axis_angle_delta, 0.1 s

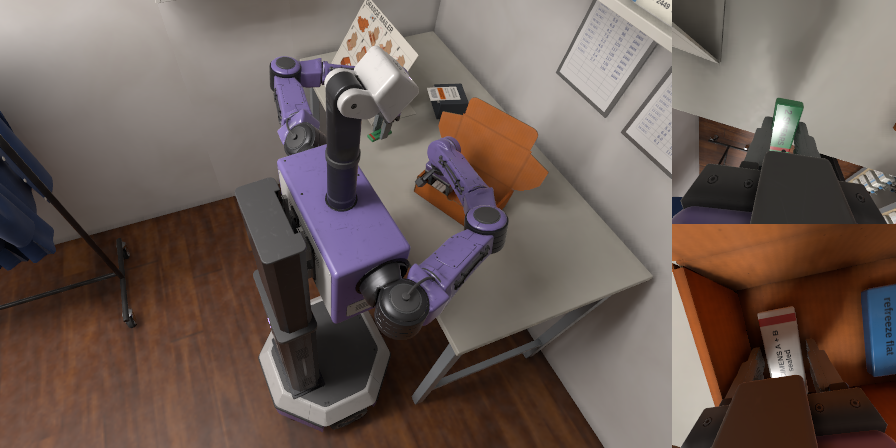R 506 179 22, 26 10 -96, 37 -93 0, 59. L 405 432 83, -14 -2 -99, 14 -99 0, 32. Base. Camera -190 -490 1086, 24 52 -82, 91 -41 1

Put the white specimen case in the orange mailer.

right position: 0.0 0.0 0.3
left position: 0.0 -0.2 0.4; gripper: 2.4
base: 0.0 0.0 0.0
